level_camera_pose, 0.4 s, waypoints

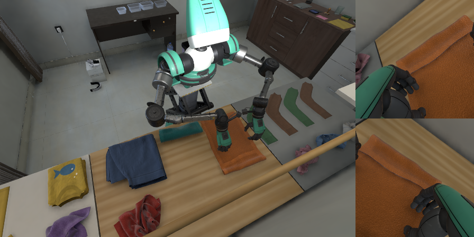R 272 871 486, -1 96 28, 34 27 -90, 35, tips 15 22 124, 21 72 125, 4 72 125, -12 73 121, -27 75 109. L 438 866 544, -17 97 18, -35 -22 91, 36, tips 15 -21 124, 21 -72 125, 4 -72 125, -12 -73 121, -28 -75 109. Base. Camera 1738, 1 80 61, 100 -1 0
R568718371499596528534527410035t500500500i500500500m500500500r500500500l500500500 L609717386483597518465478591036t500500500i500500500m500500500r500500500l500500500 B500500500

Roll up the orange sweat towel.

R578722340497595532534531411035 L621722355482596522466473590036l500499500
